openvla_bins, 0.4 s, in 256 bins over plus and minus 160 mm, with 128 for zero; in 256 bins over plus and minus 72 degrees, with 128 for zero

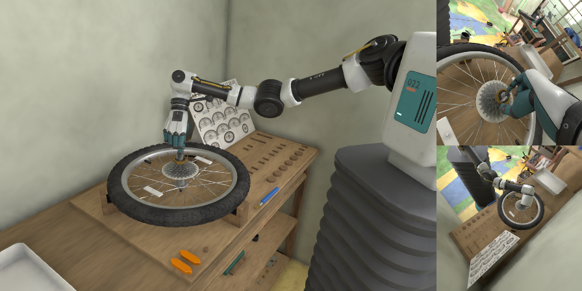R -130 16 1081, -4 89 45, -9 44 -89, 20, tips 15 22 124, 16 71 126, 6 43 74, -10 40 66, -22 39 60. Base. Camera 1477, 4 -89 -45

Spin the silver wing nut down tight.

128 130 125 128 128 128 18 128 133 127 129 119 126 129 128 127 128 129 127 128 127 127 128 128 128
